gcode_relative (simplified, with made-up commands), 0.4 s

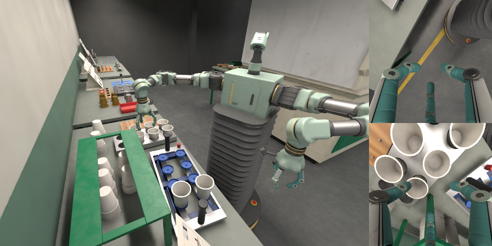R 460 -443 175, 0 0 -100, 22 98 0, 88, tips 0 -52 147, 45 26 146, -45 26 146. L 391 320 193, 0 0 -100, -72 -69 0, 48, tips 0 32 146, 27 -16 147, -28 -16 147. Base. Camera 992 335 708, -66 -57 -49, -66 75 2

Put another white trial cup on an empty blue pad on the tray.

T1 G91 G1 X-4.4 Y-91.1 Z-14.5 A-0.1 B0.1 C-8.4 S88.1
T2 G91 G1 X0.0 Y-0.3 Z0.1
